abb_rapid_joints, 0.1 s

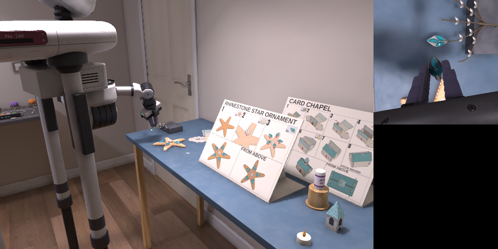R joints -91 94 94 114 113 74 -124, 686 323 95, 33 31 -89, 93 6 36, 19. Torso joints 624. Base. Camera -177 -952 555, 62 72 -30, 75 -66 -4
MoveAbsJ [-91.1,94.0,94.1,113.9,113.0,74.5,-124.2], vmax, fine, tool0;
g_MoveTo 19.5;
Set_torso [624.5];
Set_base [0.0,0.0,0.0];

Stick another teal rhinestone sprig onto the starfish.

MoveAbsJ [-90.9,95.1,95.4,116.5,113.0,70.5,-110.1], vmax, fine, tool0;
g_MoveTo 0.5;
Set_base [0.1,0.0,0.0];
